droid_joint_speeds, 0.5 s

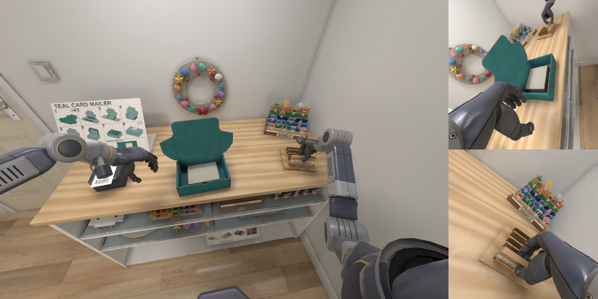R joints 46 47 -24 69 23 -76 -6, 590 -475 894, 1 -1 -100, 96 -26 1, 13, tips 15 29 125, 24 58 126, 6 56 126, -10 40 66, -22 39 60. L joints 64 100 -96 97 114 -45 -23, 508 206 996, 4 -4 -100, -66 75 -5, 44, tips 15 -17 124, 21 -76 125, 4 -76 125, -12 -77 122, -28 -79 109. Torso joints 562. Base. Camera 117 -13 1430, 73 -11 -67, -15 -99 0

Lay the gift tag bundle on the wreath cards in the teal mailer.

[0.00, 0.00, 0.00, 0.00, 0.00, 0.00, 0.00, 1.00, 0.003, 0.031, -0.011, -0.003, -0.014, -0.007, -0.002, -0.014, -0.009, 0.000, -0.001, -0.005, 0.002, 0.000, -0.006, 0.00, 0.00, 0.00, 0.00, 0.00, 0.00, 0.00, 0.53, 0.000, 0.000, 0.000, 0.000, 0.000, 0.000, 0.000, 0.000, 0.000, 0.000, 0.000, 0.000, 0.000, 0.000, 0.000, 0.000, 0.000, 0.000, 0.000]
